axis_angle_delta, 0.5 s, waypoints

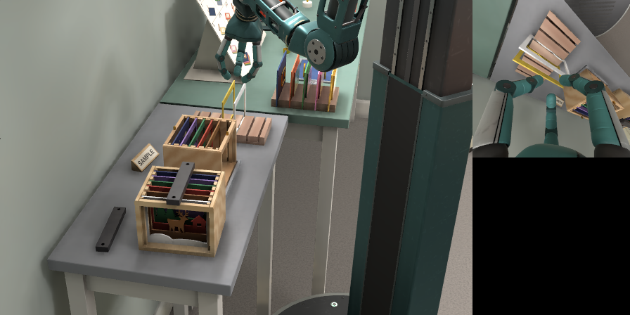R 154 -367 971, 19 1 -98, 53 84 11, 32, tips 0 -24 152, 21 12 153, -21 12 152. Base. Camera 897 1056 1673, -40 -76 -51, -89 46 0

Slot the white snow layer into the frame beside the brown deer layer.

position: -1.8 -1.7 -1.1; rotation: -0.11 0.43 0.89 24.5; gripper: 3.2; thumb: 0.0 0.0 0.0; index: 0.1 0.0 0.0; middle: 0.1 0.0 0.0
base: 0.0 0.0 0.0
